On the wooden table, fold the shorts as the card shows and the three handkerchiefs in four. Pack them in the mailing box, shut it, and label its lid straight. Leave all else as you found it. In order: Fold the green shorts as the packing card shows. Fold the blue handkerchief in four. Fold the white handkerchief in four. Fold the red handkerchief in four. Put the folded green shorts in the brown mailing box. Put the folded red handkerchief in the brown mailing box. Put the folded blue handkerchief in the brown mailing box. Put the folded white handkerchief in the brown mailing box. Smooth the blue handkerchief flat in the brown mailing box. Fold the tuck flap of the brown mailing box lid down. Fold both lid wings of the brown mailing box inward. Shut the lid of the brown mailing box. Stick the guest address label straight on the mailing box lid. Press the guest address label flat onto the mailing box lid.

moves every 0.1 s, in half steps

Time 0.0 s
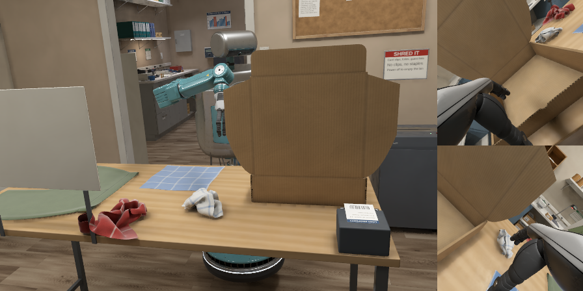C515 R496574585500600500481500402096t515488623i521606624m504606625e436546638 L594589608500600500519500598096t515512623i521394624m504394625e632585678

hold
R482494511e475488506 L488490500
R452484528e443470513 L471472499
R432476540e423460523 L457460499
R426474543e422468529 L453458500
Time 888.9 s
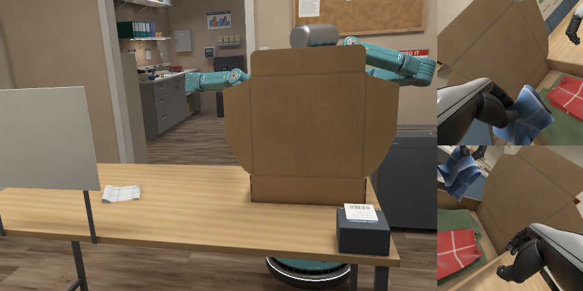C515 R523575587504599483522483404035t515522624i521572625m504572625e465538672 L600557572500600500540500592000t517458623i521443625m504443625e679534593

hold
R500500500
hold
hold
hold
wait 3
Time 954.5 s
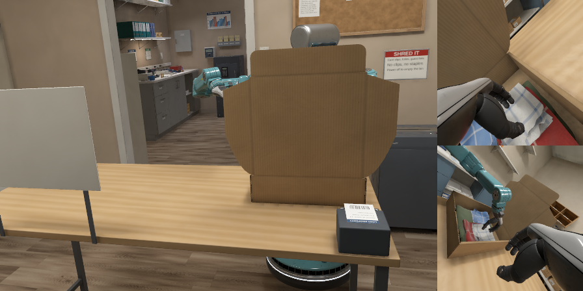C515 R503570625510597476539474412035t515522624i521572625m504572625e469551723 L549607575504599516525483596044t515483624i521424625m504424625e627559593

L529470469496500501500
L530470471496500501500
L530470473496500501500
L532468470496500501500
L532468470496500501500
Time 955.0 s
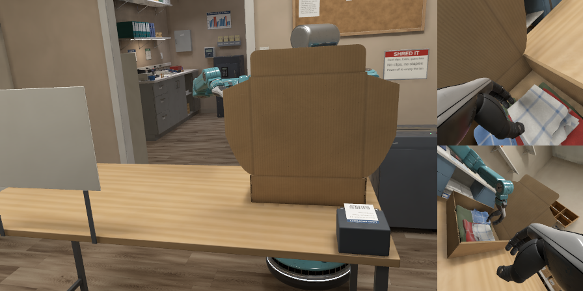C515 R503570625510597476539474412035t515522624i521572625m504572625e469551723 L556600568503599513525487596044t515483624i521424625m504424625e635555590

L530470471494500501500
L530470471
L528472471496500501500
L517482483
hold
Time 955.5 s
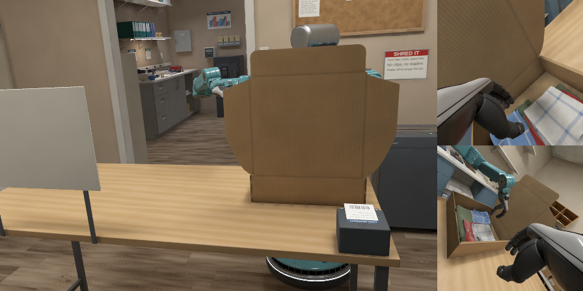C515 R503570625510597476539474412035t515522624i521572625m504572625e469551723 L564592560502600509525491597044t515483624i521424625m504424625e642552588

hold
hold
hold
L515518506496492501500t500501500i500499500m500499500e514504498
L532536511494482501500t500502500i500498500m500498500e526512496
L540542512494480501500
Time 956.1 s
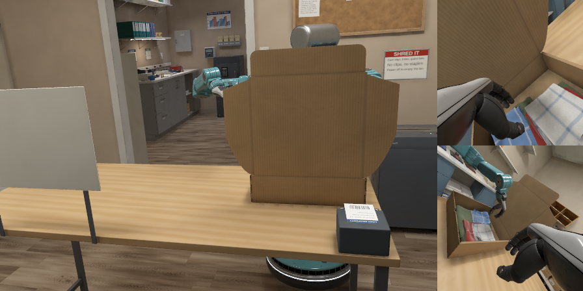C515 R503570625510597476539474412035t515522624i521572625m504572625e469551723 L567596561502600506519494598045t515483624i521423625m504423625e645553588

L539542514494480501500i500498500
L539542514494480501500
L539542514494480499500t500502500m500499500
L539544514494480499500i500499500
L536542512494480501500
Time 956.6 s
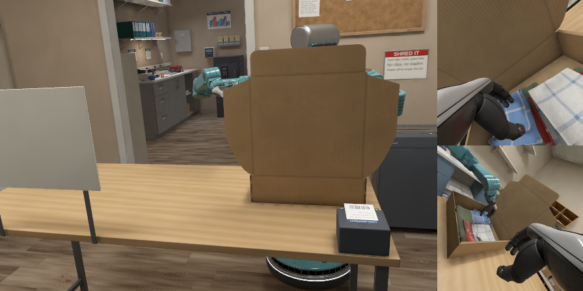C515 R503570625510597476539474412035t515522624i521572625m504572625e469551723 L578607564500600500501500600049t515485624i521421625m504421625e652560588

L524536508496488501500
L509532503
L500528500
L500528500
L500526500
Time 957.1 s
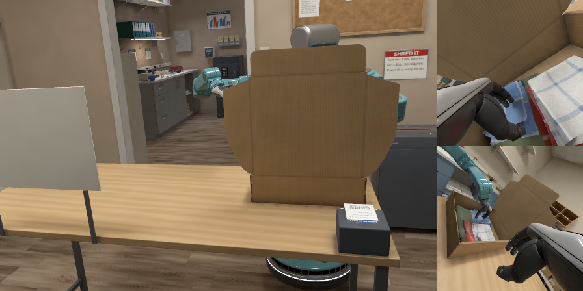C515 R503570625510597476539474412035t515522624i521572625m504572625e469551723 L581615565500600499495501600050t515486624i521421625m504421625e653565589

L500524500
L500516500
L500506500
hold
hold
L500504500
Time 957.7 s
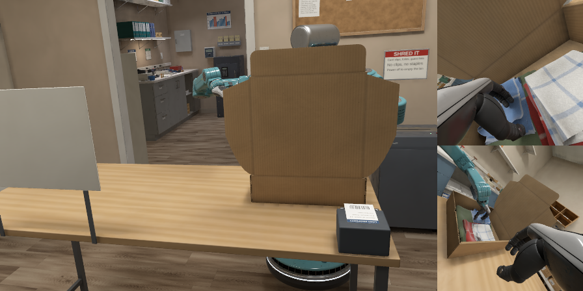C515 R503570625510597476539474412035t515522624i521572625m504572625e469551723 L581619565500600499495501600050t515486624i521421625m504421625e653567590

L500510500e498496500
L500512500
L500510500
L500512500
L500512500
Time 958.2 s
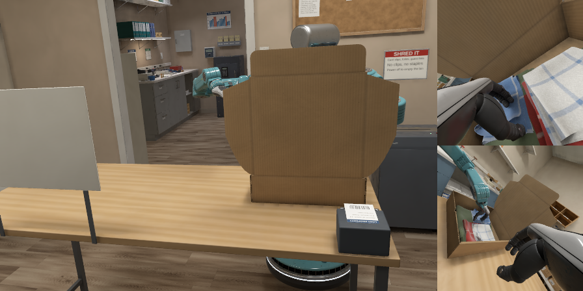C515 R503570625510597476539474412035t515522624i521572625m504572625e469551723 L581622565500600499495501600050t515486624i521421625m504421625e653567590

L500508500
hold
Lt501500500
hold
Lm500499500
L500502500504500499500
L500502498508500501500
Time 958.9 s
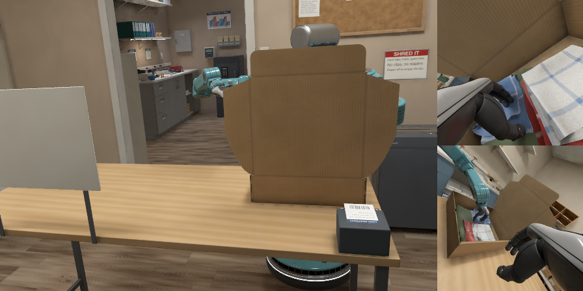C515 R503570625510597476539474412035t515522624i521572625m504572625e469551723 L581622565500600500495500600050t515486624i521421625m504421625e653568590

L500504498508500501500t500497500i500502500m500501500
L500504502t500492499i500505499m500503499
L501504504502500500500t501487498i500508499m500504499
L499504504502500500500t501487498i500509499m500505499
L499502504t501490499i500508500m500505500
